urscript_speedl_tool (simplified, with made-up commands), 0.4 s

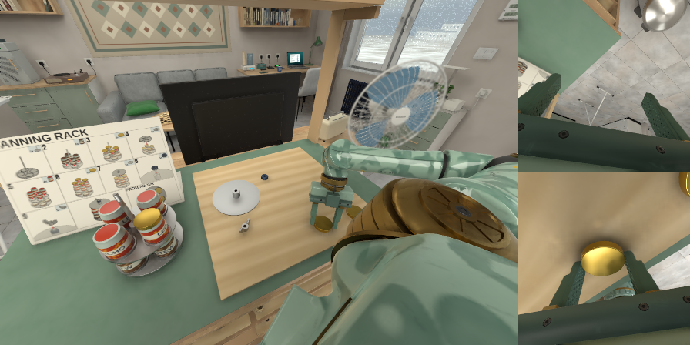R 199 458 323, -8 94 -33, 97 0 -23, 54. L -459 178 -125, -33 90 27, -61 1 -79, 110. Base. Head -52 39. Camera 487, 0 63 78, 100 0 0

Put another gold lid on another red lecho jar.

right: speedl(in_tool([-0.052, -0.114, -0.097, 0.00, 0.01, 0.00]), a=5)
right: rq_move(157)
left: speedl(in_tool([0.000, 0.000, 0.000, 0.00, 0.00, 0.00]), a=5)
left: rq_move(0)
set_base([0.000, 0.000, 0.000])
set_head([0.00, 0.00])
